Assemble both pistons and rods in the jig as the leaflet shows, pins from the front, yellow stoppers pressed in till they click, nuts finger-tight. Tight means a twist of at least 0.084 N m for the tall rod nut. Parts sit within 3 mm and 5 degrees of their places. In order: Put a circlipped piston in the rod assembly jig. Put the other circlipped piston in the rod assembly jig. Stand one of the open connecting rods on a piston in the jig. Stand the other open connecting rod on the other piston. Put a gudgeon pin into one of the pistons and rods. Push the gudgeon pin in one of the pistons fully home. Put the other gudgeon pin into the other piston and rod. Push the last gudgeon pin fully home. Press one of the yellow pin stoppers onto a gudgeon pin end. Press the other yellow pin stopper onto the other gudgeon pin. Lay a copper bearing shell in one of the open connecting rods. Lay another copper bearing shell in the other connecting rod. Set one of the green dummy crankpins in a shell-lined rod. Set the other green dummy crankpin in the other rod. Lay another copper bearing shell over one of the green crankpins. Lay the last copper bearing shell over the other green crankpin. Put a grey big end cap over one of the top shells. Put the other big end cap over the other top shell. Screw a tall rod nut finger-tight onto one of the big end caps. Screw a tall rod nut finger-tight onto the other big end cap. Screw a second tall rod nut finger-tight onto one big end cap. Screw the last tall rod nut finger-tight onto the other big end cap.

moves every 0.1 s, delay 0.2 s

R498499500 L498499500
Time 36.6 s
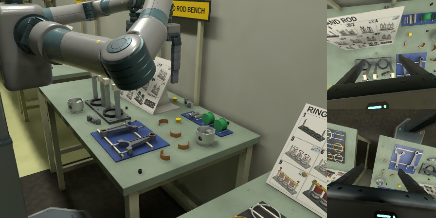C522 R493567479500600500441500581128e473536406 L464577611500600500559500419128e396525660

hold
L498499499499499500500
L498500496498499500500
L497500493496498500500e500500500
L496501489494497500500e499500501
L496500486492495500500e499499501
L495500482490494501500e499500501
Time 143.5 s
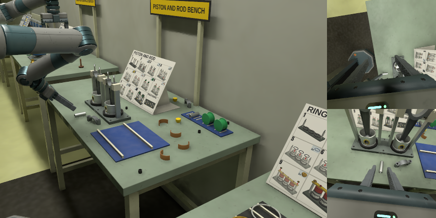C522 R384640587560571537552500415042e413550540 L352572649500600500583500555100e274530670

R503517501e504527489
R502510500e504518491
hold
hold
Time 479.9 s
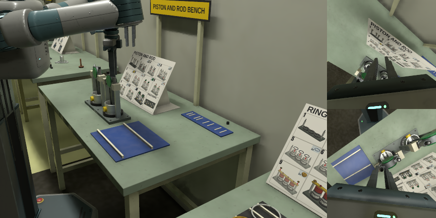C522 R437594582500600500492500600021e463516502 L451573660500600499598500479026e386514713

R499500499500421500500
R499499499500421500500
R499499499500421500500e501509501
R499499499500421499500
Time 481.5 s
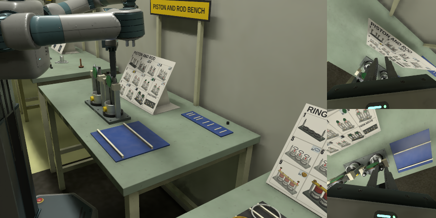C522 R438594582500600499516500401021e464526502 L451573660500600499598500479026e386514713

R499499499501421500500
R499499499500425500500
R499499499500444500500
hold
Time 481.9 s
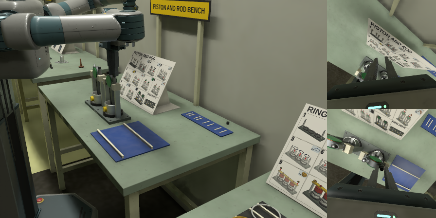C522 R438594582500600500589500454021e465528502 L451573660500600499598500479026e386514713

hold
hold
hold
hold
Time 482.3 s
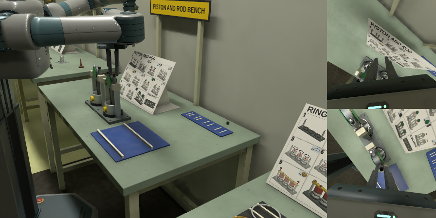C522 R438594582500600500600500491021e465529502 L451573660500600499598500479026e386514713

R499499498500500500479
hold
hold
hold
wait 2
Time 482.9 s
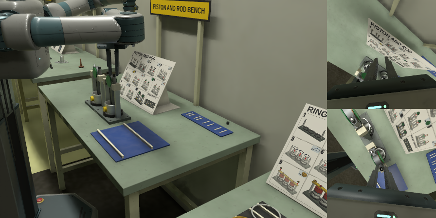C522 R438594582500600500600500491012e465529502 L451573660500600499598500479026e386514713

R498500499500504500500
R498500499500522500500
R498500499500544500500e500495499
R499500499500562500500
R499500499500571500500
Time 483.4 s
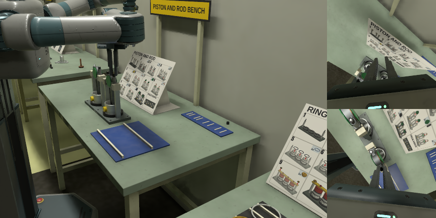C522 R438594582500600500599500486012e465529502 L451573660500600499598500479026e386514713

R499500499500575499500
R499500499500576499500
R499500499500576499500
R499500499500576500500
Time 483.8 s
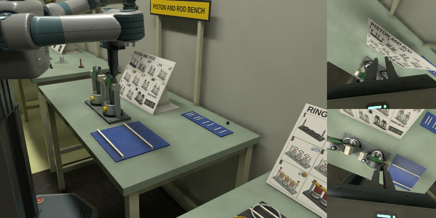C522 R438594582500600500561500421012e465526502 L451573660500600499598500479026e386514713

R499500499500576500500e499492501
R499500499500577500500
R499500499500577500500
R499500499500577500500
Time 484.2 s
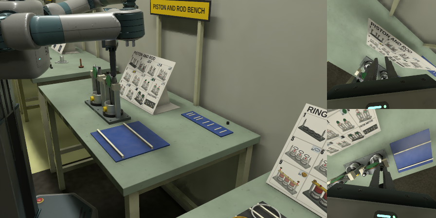C522 R438594582500600500485500401012e464524502 L451573660500600499598500479026e386514713

R499500498500576500500
R499500498500576500500
R499500498500576500500
R499500499500577500500
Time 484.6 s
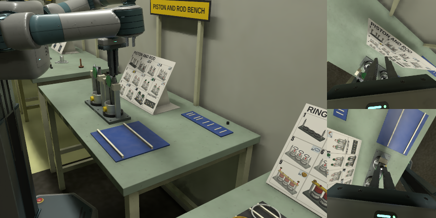C522 R438594582500600500424500435012e464523502 L451573660500600499598500479026e386514713

R499500499500577500500e499492502
R499500499499577500500
R499500499499576500500
R499500499500576500500
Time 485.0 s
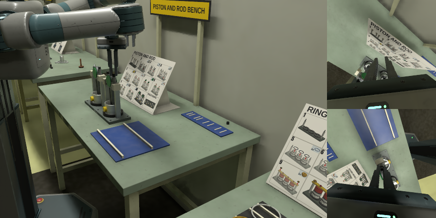C522 R438594582500600500402500519012e464520502 L451573660500600499598500479026e386514713

R499500499500576500500e498489502
R499500499500576500500
R499500499500577500500
R498500499500577500500
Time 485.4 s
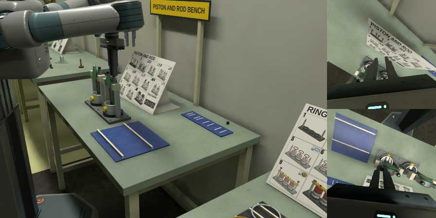C522 R438594582500600500446500584012e463517502 L451573660500600499598500479026e386514713

R498500499500577500500
R498500498500573500500
R499500498500554500500
R499500498500532500500
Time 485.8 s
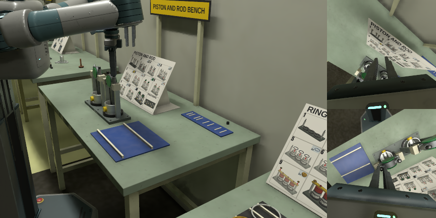C522 R438594582500600500523500597012e463514502 L451573660500600499598500479026e386514713

hold
hold
hold
hold
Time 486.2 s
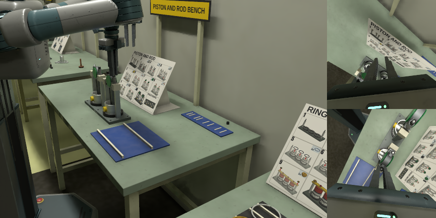C522 R438594582500600500556500583012e463513502 L451573660500600499598500479026e386514713

hold
R499500499500500500515
R499500499500500500509
hold
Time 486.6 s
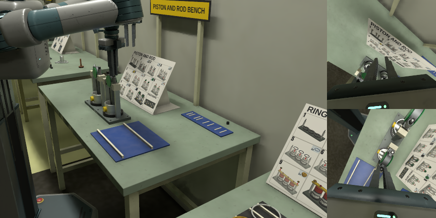C522 R438594582500600500558500582015e463513502 L451573660500600499598500479026e386514713

hold
R499499499500496500500
R499499499500476500500
R499499499500454500500e501506501
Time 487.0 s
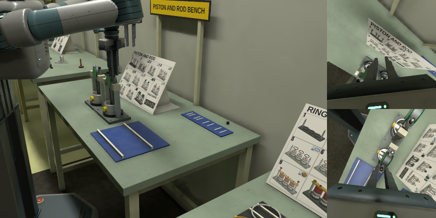C522 R438594582500600500558500582021e463513502 L451573660500600499598500479026e386514713

R499499499500436500500
R499499499500427500500
R498500499500423500500
R499499499500421500500
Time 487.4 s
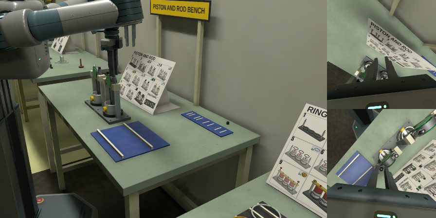C522 R438594582500600500525500597021e463514502 L451573660500600499598500479026e386514713

R499499498500421499500e502511499
R499499498500421500500
R499499498500421500500
R499499499500421500500e501508501
